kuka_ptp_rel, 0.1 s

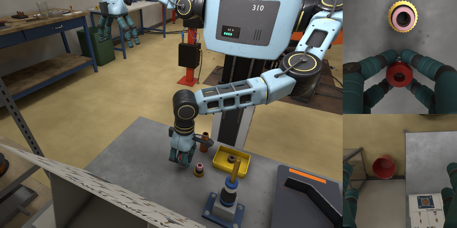R joints 6 108 12 117 -66 97 120, 365 -372 347, 0 0 -100, 0 100 0, 112, tips 19 -66 131, 19 66 131, -19 66 131, -19 -66 131. L joints 68 -3 -89 54 -110 79 60, 500 -47 32, 0 0 -100, 100 1 0, 2, tips 19 8 130, 19 -10 129, -19 -9 130, -19 9 129. Torso joints 787. Base. Camera 914 136 554, -71 -39 -59, -48 88 0

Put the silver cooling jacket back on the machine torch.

L: PTP_REL {A1 1.07, A2 0.85, A3 0.58, A4 1.75, A5 0.56, A6 1.30, A7 0.56}
L: GRIP(0.0)
L: SET_ring({ring_x 0.0, ring_y -0.4, ring_z -1.0})
